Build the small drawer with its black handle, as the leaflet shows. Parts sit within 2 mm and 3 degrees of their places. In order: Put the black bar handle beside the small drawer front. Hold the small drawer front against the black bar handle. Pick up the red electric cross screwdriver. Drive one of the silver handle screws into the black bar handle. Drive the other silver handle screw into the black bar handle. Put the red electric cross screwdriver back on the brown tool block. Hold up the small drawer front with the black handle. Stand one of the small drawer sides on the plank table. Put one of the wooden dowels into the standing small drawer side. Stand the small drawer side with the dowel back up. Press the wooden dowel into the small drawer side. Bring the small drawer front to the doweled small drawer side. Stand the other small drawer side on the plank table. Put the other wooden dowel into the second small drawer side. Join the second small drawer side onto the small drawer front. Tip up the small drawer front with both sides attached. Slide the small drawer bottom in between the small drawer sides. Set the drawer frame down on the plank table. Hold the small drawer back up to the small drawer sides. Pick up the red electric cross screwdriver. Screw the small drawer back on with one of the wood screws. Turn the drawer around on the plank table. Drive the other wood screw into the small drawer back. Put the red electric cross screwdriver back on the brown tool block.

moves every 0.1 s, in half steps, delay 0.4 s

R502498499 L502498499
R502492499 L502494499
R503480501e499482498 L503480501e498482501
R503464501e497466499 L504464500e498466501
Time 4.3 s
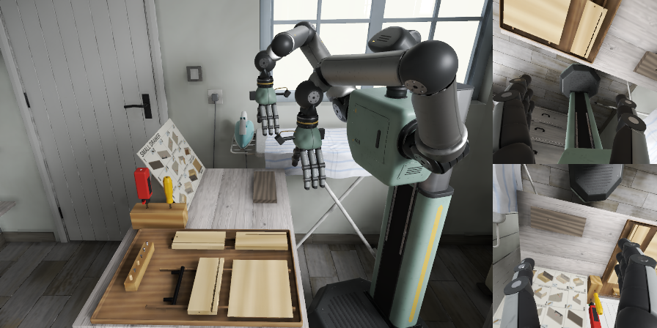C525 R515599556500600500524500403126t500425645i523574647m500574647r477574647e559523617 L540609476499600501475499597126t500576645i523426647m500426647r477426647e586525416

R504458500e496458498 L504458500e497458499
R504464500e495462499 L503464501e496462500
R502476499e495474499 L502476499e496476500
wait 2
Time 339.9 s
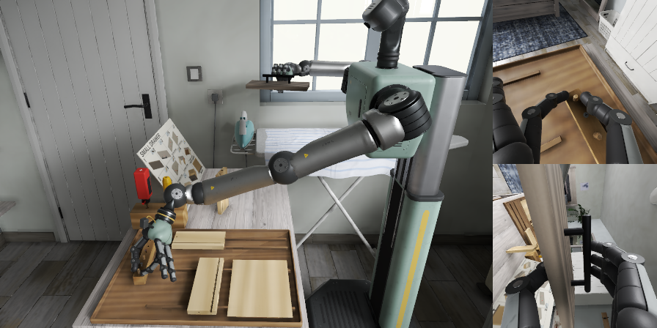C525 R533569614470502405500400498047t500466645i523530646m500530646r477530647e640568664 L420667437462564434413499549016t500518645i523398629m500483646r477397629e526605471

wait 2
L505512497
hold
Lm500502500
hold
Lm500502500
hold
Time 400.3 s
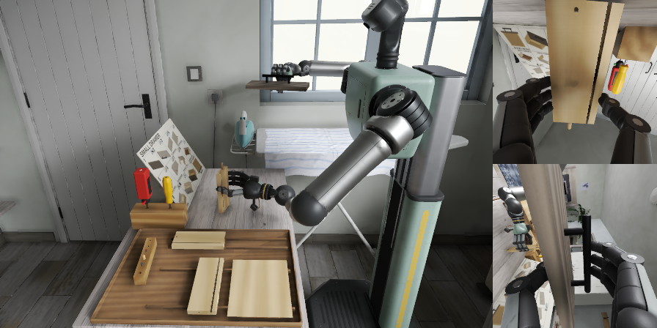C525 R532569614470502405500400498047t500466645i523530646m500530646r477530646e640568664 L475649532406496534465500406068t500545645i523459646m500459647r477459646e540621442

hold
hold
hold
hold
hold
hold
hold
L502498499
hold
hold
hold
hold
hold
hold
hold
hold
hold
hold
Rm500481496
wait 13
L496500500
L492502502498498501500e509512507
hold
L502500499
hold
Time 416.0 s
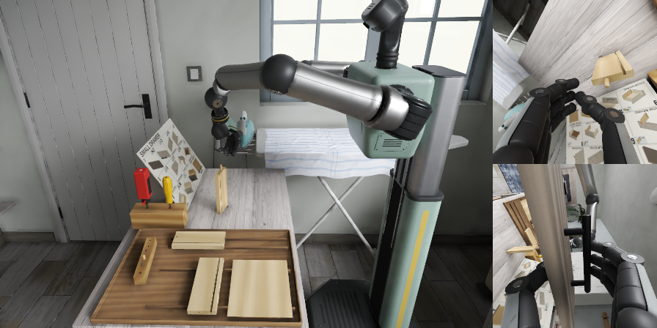C525 R532569614470502405500400498047t500465645i523530646m500530646r477530646e640568664 L478619544511596528430527434000t500509645i523498646m500494647r477497646e521535468

L489492478481468504500
L488492479481470504500e510490543
L488492479481470504500e512490547
L490494483486476504500
L495496487489482502500
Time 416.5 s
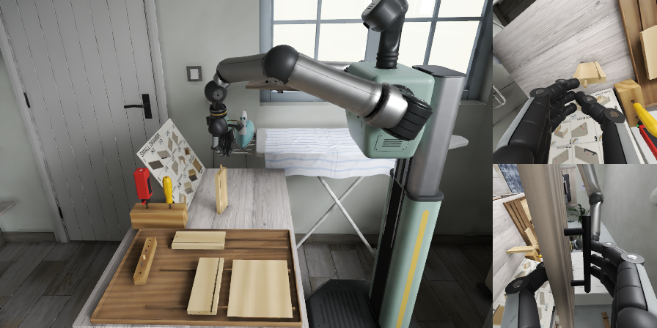C525 R532568614470502405500400498047t500465645i523530646m500530646r477530646e640568664 L474618538503599511452511413000t500509645i523498646m500494647r477498646e523532475

L499496491
L501498495498498501500
L502498496
hold
hold
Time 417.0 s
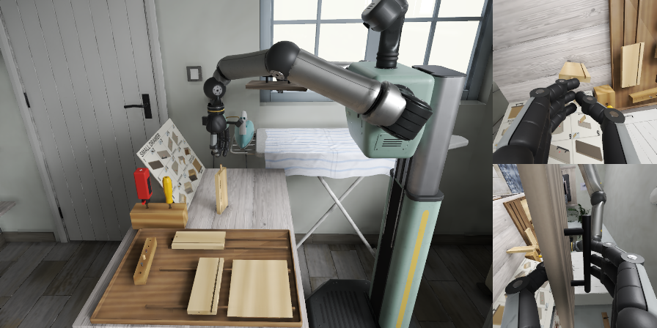C525 R532569614470502405500400498047t500465645i523530646m500530646r477530646e640568664 L471617535500600499470500405000t500509645i523498646m500494647r477498646e525530483

hold
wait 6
L506506499
L507514500
L507524500503500501500
L507530500
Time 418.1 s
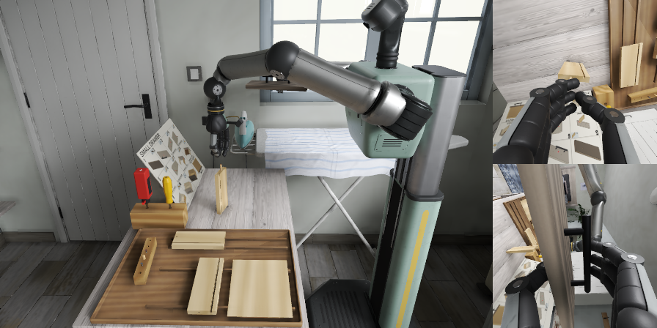C525 R532569614470502405500400498047t500465645i523530646m500530646r477530646e640568664 L471617535500600499470499405000t500509645i523498646m500494647r477498646e525530483

L507528500502500499500
L505518501
L506508499
hold
hold
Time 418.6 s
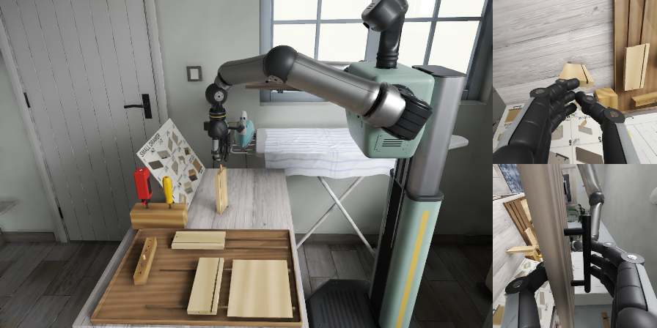C525 R532569614470502405500400498047t500465645i523530646m500530646r477530646e640568664 L472623536500600500470500405000t500509645i523498646m500494647r477498646e523534482

hold
hold
hold
hold
hold
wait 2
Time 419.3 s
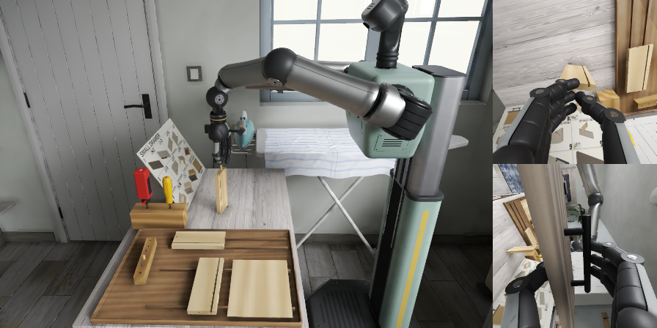C525 R532569614470502405500400498047t500465645i523530646m500530646r477530646e640568664 L473624536500600501470501405000t500509645i523498646m500494647r477498646e523534481

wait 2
L501502497
L501506497
L503508498503500501500
L502510496
L501512495
L502514496
L502516496t500498499m500502499
L501516495m500502500
L501516495m500501500
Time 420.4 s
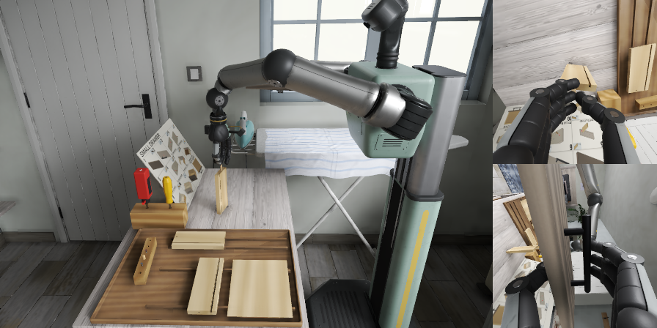C525 R532568614470502405500400498047t500465645i523530646m500530646r477530646e640568664 L473626536500600502470502405000t500509645i523498646m500495647r477498646e522535480

hold
hold
hold
Lt500498499
Lm500501501
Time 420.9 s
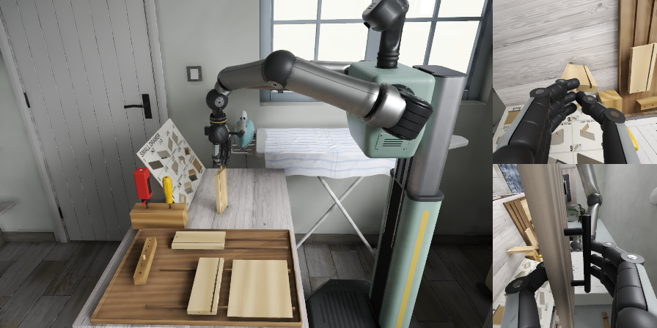C525 R532569614470502405500400498047t500465645i523530646m500530646r477530646e640568664 L472627536500600502470502405000t500509645i523498646m500495645r477498646e522536480

hold
hold
Lt500499499
Lm500500501
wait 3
L503508493
L503502493
L502494496
L502484496
L503470498t500501500i500497500m500499500r500497500
L505460497t500506501i500491501m500493501r500491501
L506452499t500509501i500487501m500489500r500487501
L505446497
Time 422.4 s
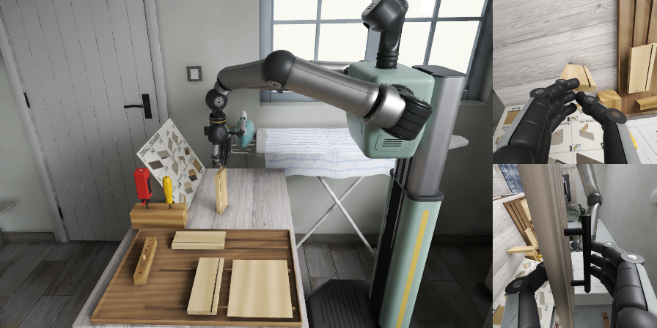C525 R532569614470502405500400498047t500465645i523530646m500530646r477530646e640568664 L472625536500600502470502405000t500510644i523498646m500494646r477498646e522535480

L502438496
L505436497499500498500t500502500i500497500m500498500e526460524
L507434496e530454526
L507436496e526462524
L505448497t500499500m500501500
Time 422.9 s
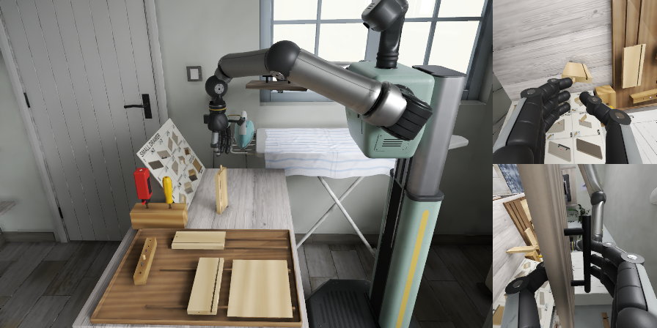C525 R532568614470502405500400498047t500465645i523530646m500530646r477530646e640568663 L473614536500600502470502405015t500517645i523486647m500484647r477486647e525530481

L505464497
L504482495
L502494496
L502498496498500501500
hold
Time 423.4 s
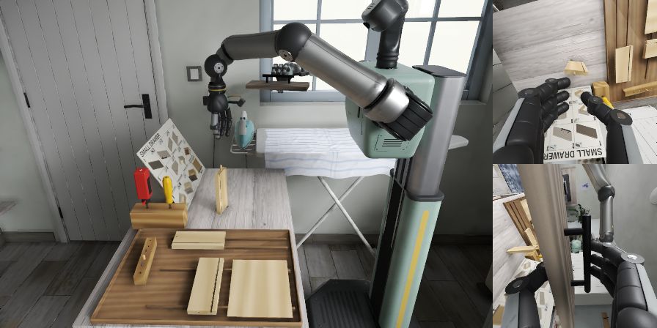C525 R532568614470502405500400498047t500465645i523530646m500530646r477530646e640568664 L474597536501600501470501405016t500518645i523484647m500484647r477484647e532519485

hold
hold
hold
hold
hold
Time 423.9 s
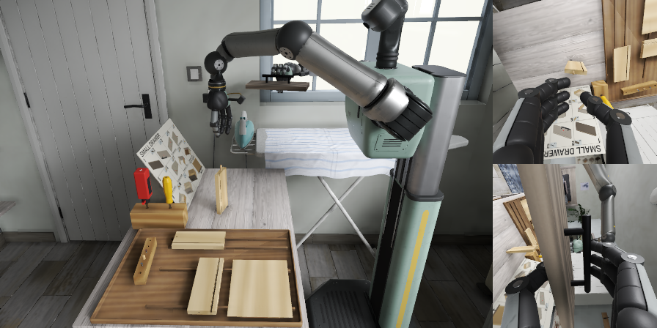C525 R532568614470502405500400498047t500465645i523530646m500530646r477530646e640568664 L474596535500600500469501405015t500517645i523484647m500484646r477484647e532518485

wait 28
R500516488
R496538477
R492562467
R488580461
R487586459
R489586458
R489586458500502500500
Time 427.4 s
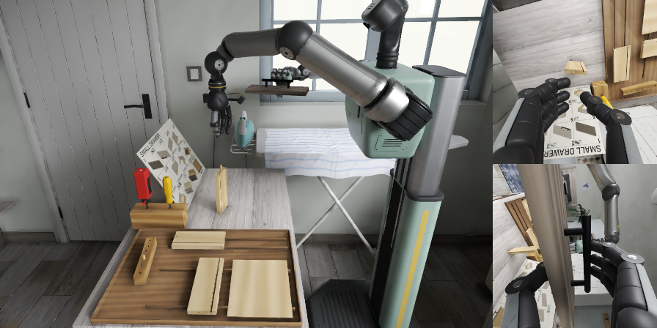C525 R531577610470502405500400498047t500465645i523530646m500530646r477530646e639567664 L474596535500600501469501405015t500517645i523484647m500484646r477484647e532518485

R488584456
R487582454
R483574449
R479556438
R475538427
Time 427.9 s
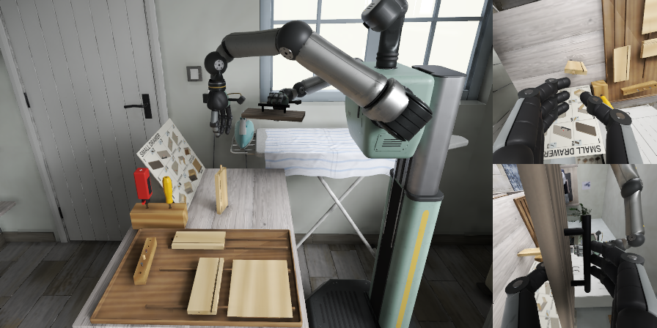C525 R526602599469501405500400499047t500465645i523530646m500530646r477530646e627566668 L474596536500600501469501405015t500517645i523484647m500484646r477484647e532518485

R473520416502502499500
R470506408
R468500405
R467500406e406512487
R467500406
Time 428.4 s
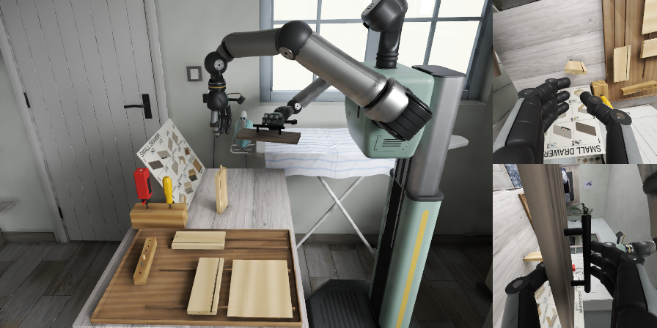C525 R519617581469502405500400498047t500465645i523530646m500530646r477530646e608569670 L474596536500600500469501405015t500517645i523484647m500484646r477484647e532518485

R465498407
R467502406
R467500406
R468502407
R469502418e422520456
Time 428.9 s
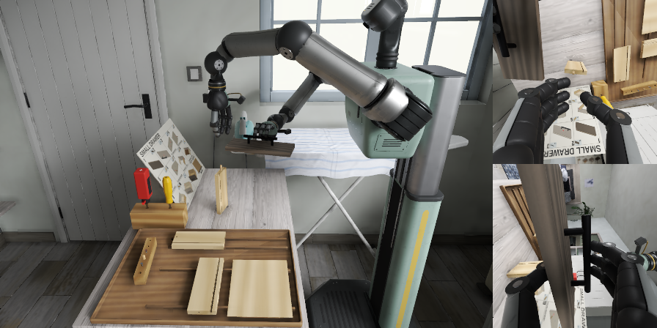C525 R509618555469502405499400498047t500465645i523530646m500530646r477530646e583573666 L474596535500600500469501405015t500517645i523484647m500484646r477484647e532518485

R477502435e439512464
R485500455e459512471
R494498478e480506486
hold
hold
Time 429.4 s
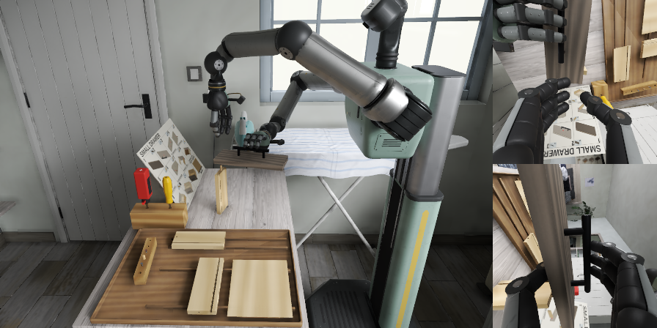C525 R500620533469502405499400498047t500465645i523530646m500530646r477530646e561579655 L474596535500600501469501405015t500517645i523484647m500484646r477484647e532518485

hold
hold
hold
hold
hold
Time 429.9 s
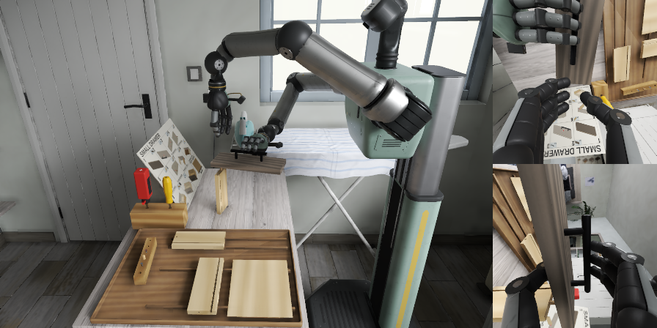C525 R499620530469502405499400498047t500465645i523530646m500530646r477530646e559580654 L474596535500600501469501405015t500517645i523484647m500484646r477484647e532518485

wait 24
Rr500481495
hold
hold
hold
hold
hold
R502500496
R501506497499502503500
R501508497
R501508497
R502502496
R502498496
hold
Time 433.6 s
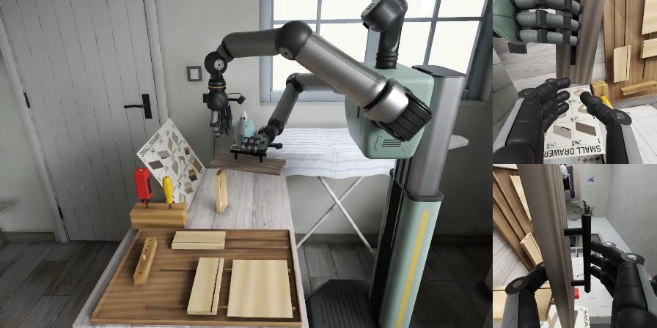C525 R499622530468501405500400498047t500465645i523530646m500530646r477530646e558581653 L474596535500600501469501405015t500517645i523484647m500484646r477484647e532518485

hold
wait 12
R503500498 L503508498
R503502498 L503518498
R503504498 L505528497
R503506498 L505534497
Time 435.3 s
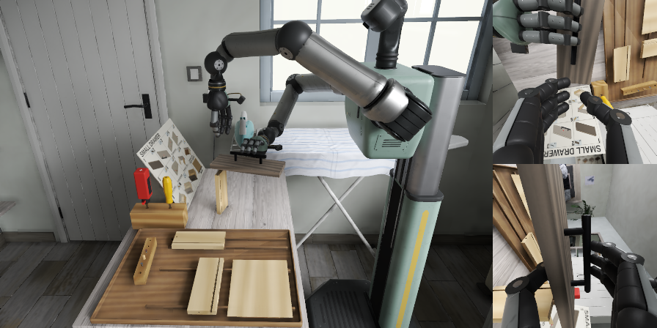C525 R499623530468501405500400498047t500465645i523530646m500530646r477530646e558581653 L474596535500600501469501405015t500517645i523484647m500484646r477484647e532518485

R503508498 L503538498
R503506498 L503538498
R502502499 L503538498
Ri500480494 L505536497
L505530497
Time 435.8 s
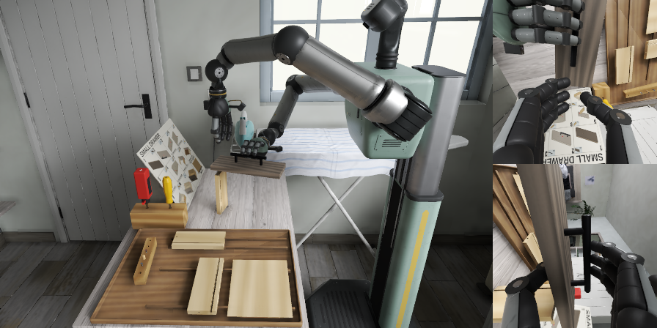C525 R499625530468501405501400498047t500465645i523530646m500530646r477530646e558582653 L474605536500600500469500405015t500517645i523484647m500484646r477484647e529522483

L503520498
L502510499
L503502498
hold
hold
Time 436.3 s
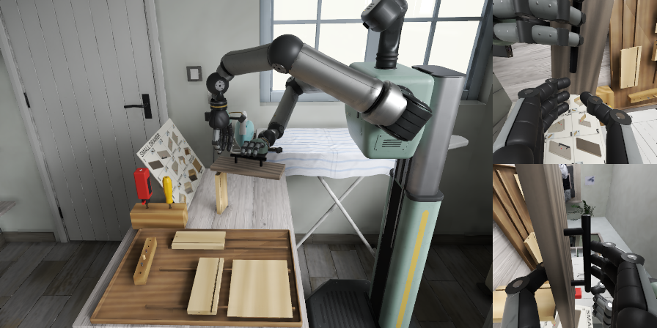C525 R499625530468501405501400498047t500465645i523530646m500530646r477530646e558583653 L474614536500600500469500405015t500517645i523484647m500484646r477484647e527527482

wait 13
L503504498
L503512498
L502522499
L503526501
Rt500537487 L504524500
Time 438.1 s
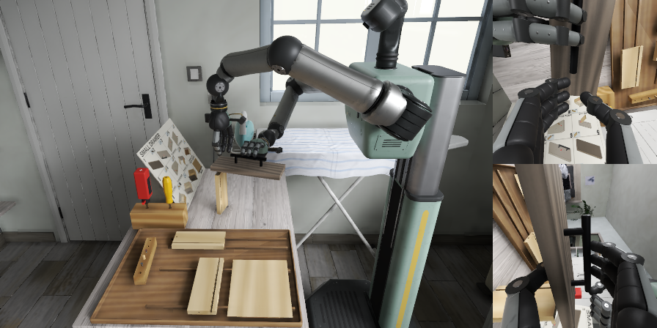C525 R499625530468501405501400498047t500465645i523530646m500530646r477530646e558583653 L474615536500600500470501405015t500517645i523484647m500484646r477484647e526527482

L504516500
L503506498
Rr500480494 L503500498
Rm500480494
hold
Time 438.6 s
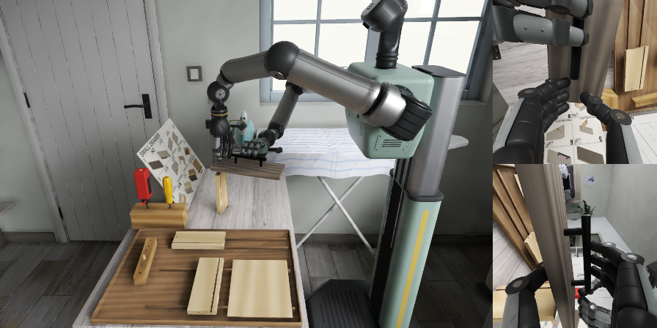C525 R499625530468501405501400498047t500465645i523530646m500530646r477530646e558583653 L474621536500600500470500405015t500517645i523484647m500484646r477484647e525531482

hold
Rt500537486 L501504497
L502510496
L503512498
R502498496 L503510498
Rr500481495 L503512498
L503516498r500499500
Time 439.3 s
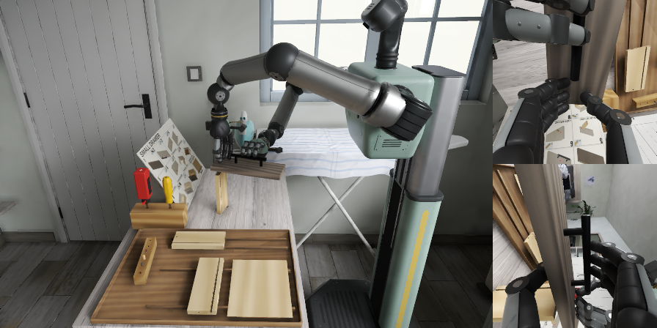C525 R499625530468501405501400498047t500465645i523530646m500530646r477530646e558583653 L474622536500600500470501405015t500517645i523484647m500484646r477484647e524531481

R503498498 L503518498
R502500496 L503522498
R502500496 L503524498502500499500
R503502498 L503526498
R502502496497500499500 L503528498m500499501
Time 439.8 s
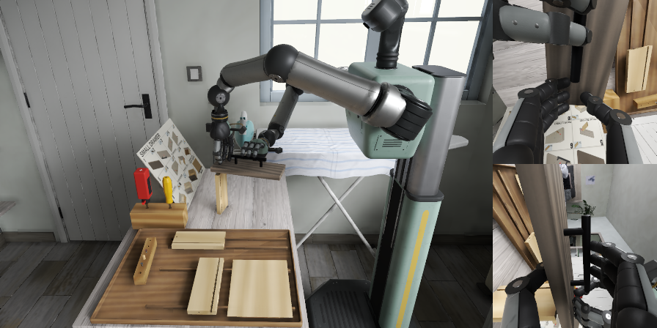C525 R499626530468502405500400498047t500465645i523530646m500530646r477530646e558583652 L474624536500600500470500405015t500518645i523484646m500484646r477485646e524532482

R502502496 L503530498t500500501
R503502498 L503532498i500499501
R502502496 L503532498r500498501
R502502496 L503534498
R503504498 L503538498t500501501
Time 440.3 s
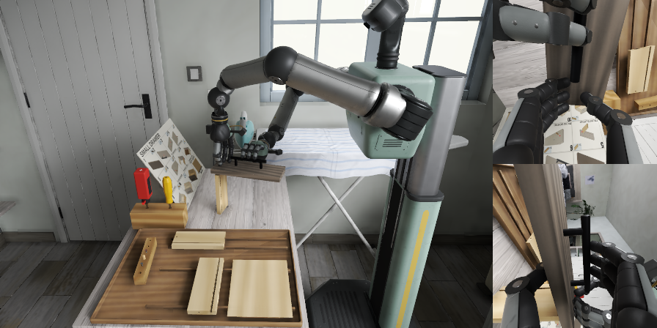C525 R499628530467501405500400499047t500465645i523530646m500530646r477530646e558584652 L474626536500600501470501405015t500517644i523484646m500484646r477484646e523534481

R502504496499500498500 L503540498
R501504497 L503542498
hold
hold
Lt500499500i500500501m500500501r500500501
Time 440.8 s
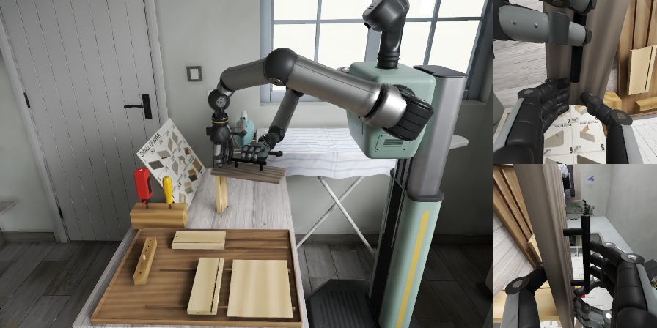C525 R499629530467501406500400499047t500465645i523530646m500530646r477530646e557585651 L474627536500600501470501405015t500518644i523484646m500484646r477484646e523535481

Lt500495499i500502500m500502500r500502500
Lt500491497i500504499m500504499r500504499
Lt500490497i500504499m500504499r500504499
Lt500489497i500504499m500505499r500504499
Li500503500
Lt500497500i500501501m500501501
Lt500502502i500498502m500498502r500498502
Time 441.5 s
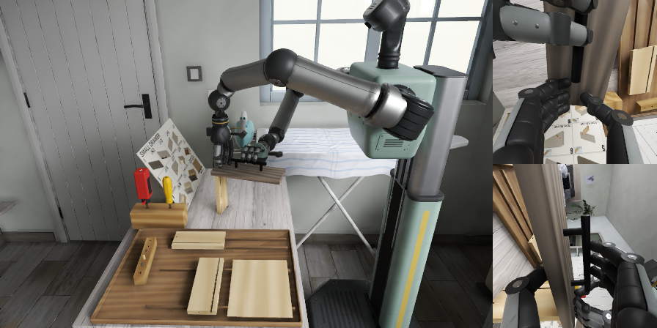C525 R499630530467501406500400499047t500465645i523530646m500530646r477530646e557586651 L474628537500600502470501405008t500514642i523487645m500487645r477488645e523535482

L501526490t500504502i500497502m500497502r500497502
L501520490t500505502
L501506490t500506503i500496503m500496503r500496503
L502490492t500507503e505488509
L503472493i500497502m500497502r500497502
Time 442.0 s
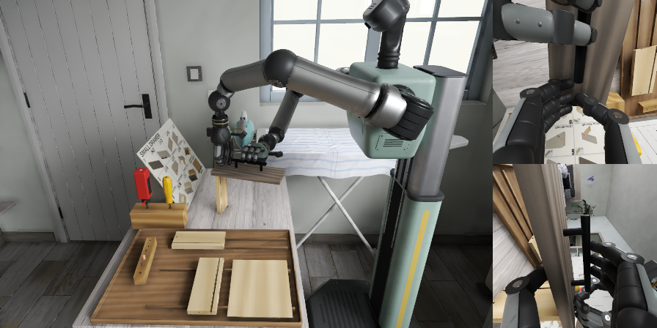C525 R499630530467501405500400499047t500465645i523530646m500530646r477530646e557586651 L474628537500600502470502405001t500509641i523490644m500490644r477490644e522535481

R503500498 L505452497t500505502i500497501m500497501r500497501
L503438498i500498500
L503436498
L502446499m500499500
L501460497
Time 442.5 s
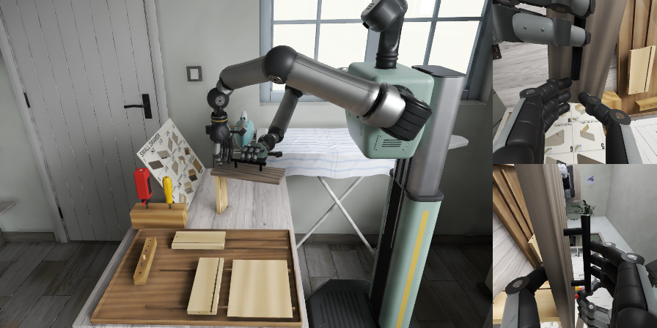C525 R499630530467501405500400499047t500465645i523530646m500530646r477530646e557585651 L474622536500600501470501405012t500515644i523486647m500486647r477486646e524531481

L502480496
L503492498
L503498498
Rr500480494
hold
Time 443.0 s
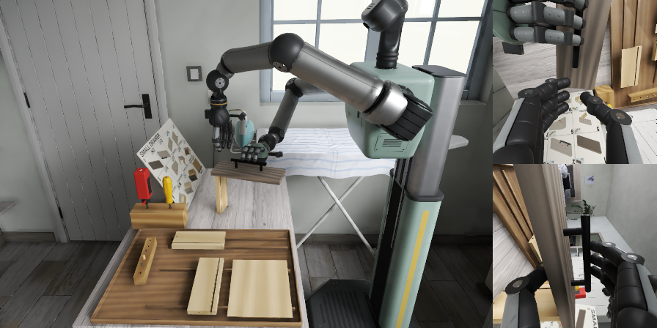C525 R499630530467501405500400499047t500465645i523530646m500530646r477530646e557585651 L474610536500600501470501405016t500518645i523484646m500484647r477484647e527525482

hold
hold
L503502498
hold
hold
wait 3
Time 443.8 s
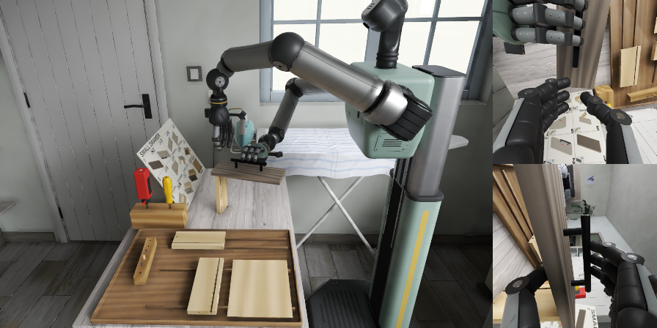C525 R499630530467501405500400499047t500465645i523530646m500530646r477530646e557585651 L474610536500600501470501405016t500518645i523484646m500484647r477484647e527525482

hold
hold
hold
hold
hold
hold
hold
hold
hold
hold
hold
hold
hold
hold
hold
hold
hold
hold
hold
hold
Ri500481495
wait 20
L502480496t500501500i500498500m500499500r500498500
L501462495500502500500t500505500i500495500m500495500r500495500
L501460490500510500500t500508500i500492500m500492500r500492500
L500470484500520500500t500511500i500490500m500489500r500490500
L498490478500528500500t500512500i500489500m500489500r500489500
R501498497 L499512471500534500500t500512500i500488500m500488500r500488500
R502490499m500480495 L498522469500536500500t500512500i500488500m500488500r500488500
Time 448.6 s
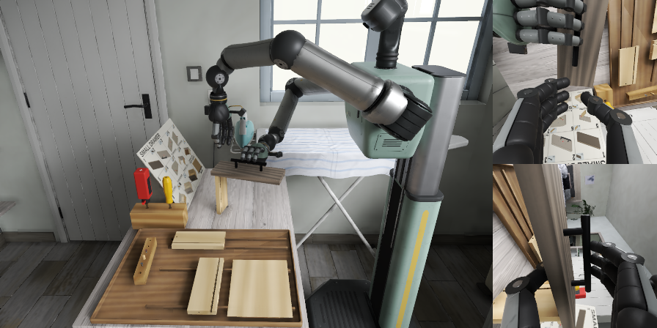C525 R499630530467501405500400499047t500465645i523530646m500530646r477531646e557585651 L474605536500600501468501405021t500520645i523481646m500481647r477481647e529522483

R503476501 L497524472500536500500t500512500i500488500m500488500r500488500
R507456512 L500524472500536500500t500513500i500488500m500488500r500488500e500498488
R513438529e530460531 L501522471500536500500t500513500i500488500m500488500r500488500
R522428552e551450542 L501520471500538500500t500513500i500488500m500489500r500489500
R530428569 L500520472500538500500t500513500i500488500m500489500r500489500
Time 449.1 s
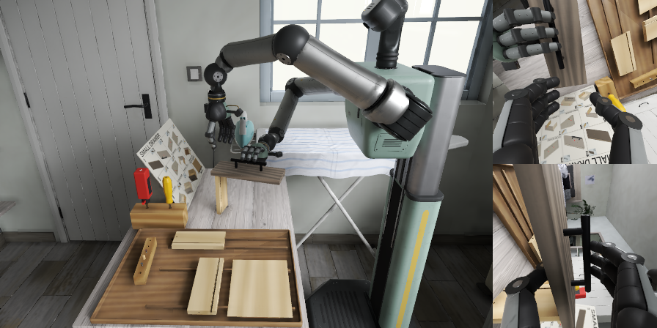C525 R499629530467501405499400499047t500465645i523530646m500530646r477530646e558585652 L473606530501600501442501419054t500536645i523465647m500464647r477464647e529520478

R533432578 L499522471500536500500i500491500m500491500r500491500e490514483
R533434578 L498522473501536502500t500506499e485518479
R532434581499498503500t500538486r500482495 L499528471500536500500e483524480
R535438582 L499524471500536500500e486522485
R535438582 L500522472500536500500e489522481
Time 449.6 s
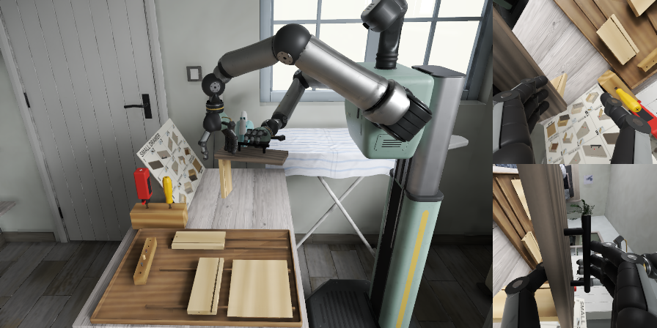C525 R504613543467502406498400499047t500465645i523530646m500530646r477529646e576573664 L472613523501600500417501445089t500554646i523447647m500447647r477446647e529520473

R535438582 L500520472498536501500t500501500e491518485
R535438582 L499522471498536501500e492516486
R533438583501498502500 L499524471500536500500e490520483
R533438583 L497524472500536500500e490522483
R533440583500498500500 L497522472500536500500e491522482
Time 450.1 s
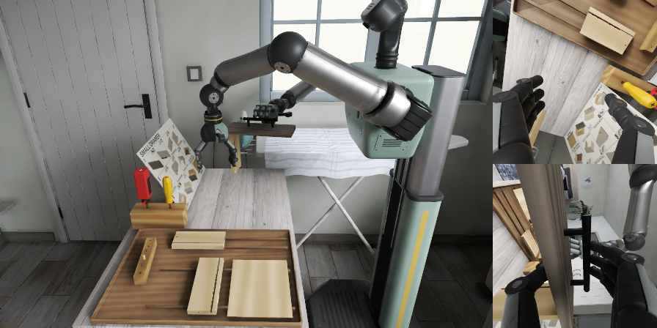C525 R513596567467501405499400499047t500465645i523530646m500530646r477529646e607568670 L471620515501600500403501477097t500558645i523443647m500443647r477443647e526525466

R533440583 L500522472500538500500e492518484
R533438583 L500522472500536500500e492518484
R534438584 L500522472500536500500e492520484
R532442581 L497522472500536500500e495518484
R527450565 L497522472500536500500e495520484
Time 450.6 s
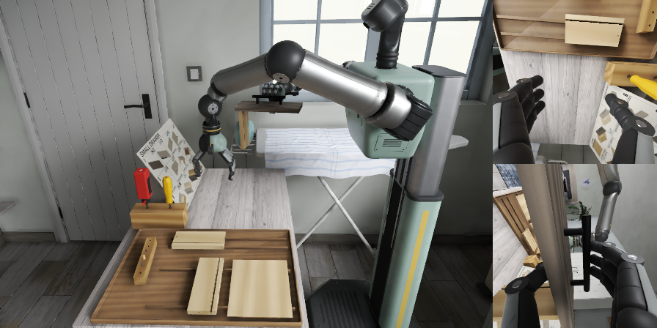C525 R523581590468502405498400499047t500465645i523530646m500530646r477529646e631570667 L469626508500600500401500512097t500559645i523443647m500443647r477443647e524529460

R521462546 L499524471500536500500e494520483
R509478523 L499522471500536500500e495518484
R503490505 L497522472500538500500e495520484
L497524472500536500500e496520486
L500522472500536500500e495522484
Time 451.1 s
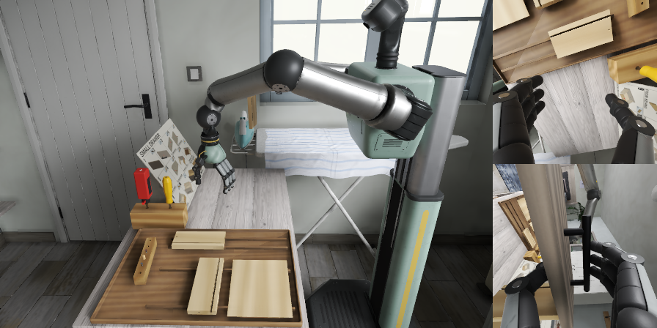C525 R531566611468502405498400499047t500465645i523530646m500530646r477529646e640572663 L468633501500600499411500546097t500559645i523443647m500443647r477443647e522534454

L500522472500538500500e497520483
L498522473500536500500e497516488
L498522473500536500500e498520485
L499522471500536500500e498520485
L499522471500536500500e498520485
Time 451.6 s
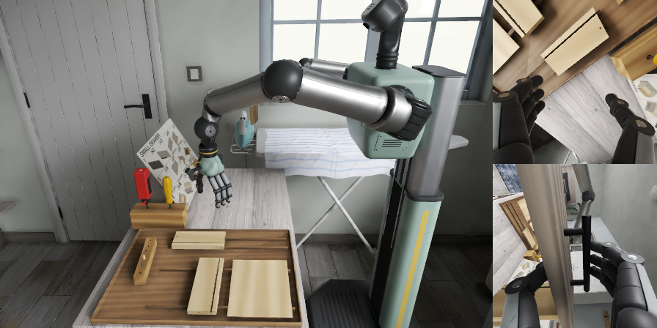C525 R532565613469502405498400499047t500465645i523530646m500530646r477529646e640572663 L467640493500600499433500574097t500559645i523443647m500443647r477443647e521539449

L498522473501536502500e497526483
L500524472501536502500e497522488
L499522471500536500500e498520489
L499522471500538500500e499522487
L499522475500536500500e499518491
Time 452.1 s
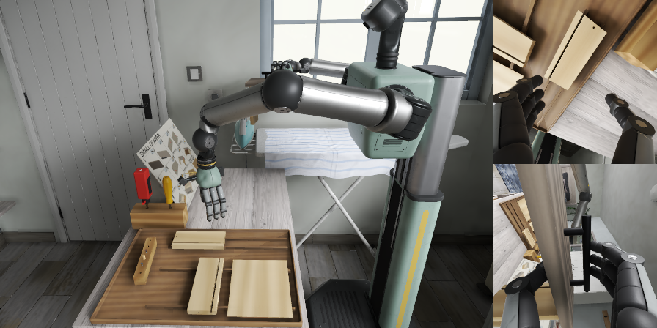C525 R532565613469502405498400499047t500465645i523530646m500530646r477529646e640572663 L466646487500600499459500591097t500559645i523443647m500443647r477443647e521543445

L498518478500528500500
L500510484500520500500
L501504490e500510496
hold
hold
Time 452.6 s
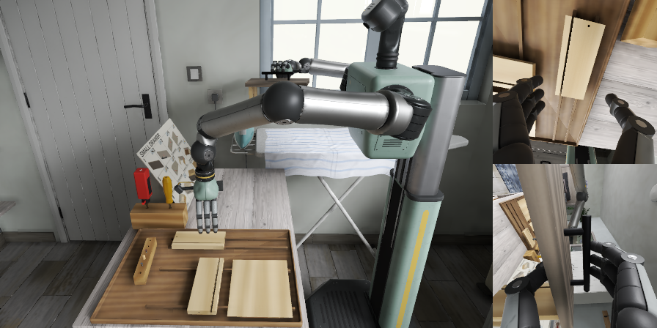C525 R532565613468502405498400499047t500465645i523530646m500530646r477529646e640572663 L464653479499600500496500600097t500559645i523443647m500443647r477443647e521549441

hold
hold
hold
L502498499
hold
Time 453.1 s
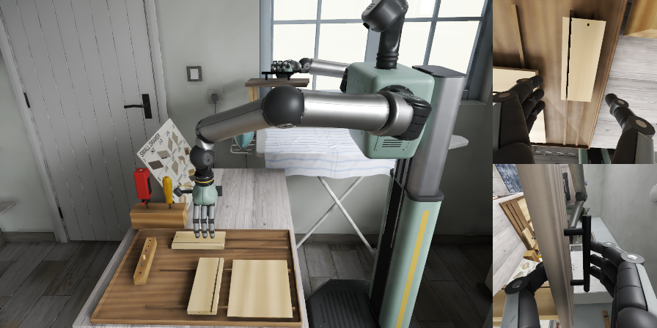C525 R532565613469502405498400499047t500465645i523530646m500530646r477529646e640572663 L464654478499600500502500600097t500559645i523443647m500443647r477443647e521550440

L502498499
hold
L503498498
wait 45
L502512499501502502500
L501528502
L501544502502500499500
L501554502
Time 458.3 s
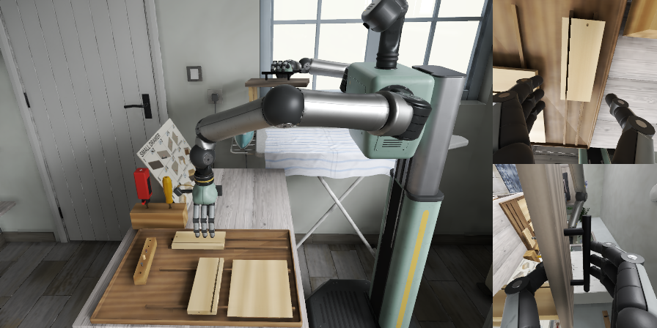C525 R532565613469502405498400499047t500465645i523530646m500530646r477529646e640572663 L464654478499600500502500600097t500559645i523443647m500443647r477443647e521550440

L501554502503500501500
L501544502
L502530499
Rr500482496 L503518498
L502508499e499518503
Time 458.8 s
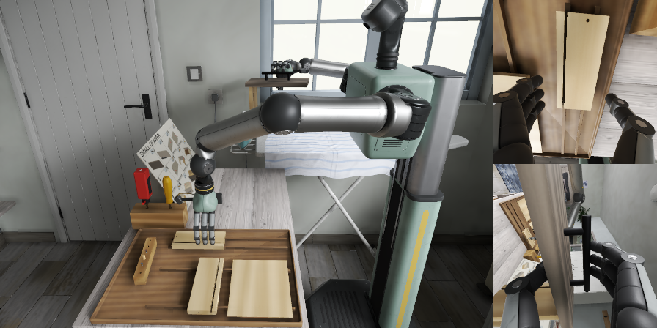C525 R532565613468502405498400499047t500465645i523530646m500530646r477529646e640572663 L464663479499600500503500600097t500559645i523443647m500443647r477443647e520556442

Le499512503
Rm500480494r500482495
Lt500498500i500501499
Lt500495500i500504499m500503499r500503499
Lt500495500i500505500
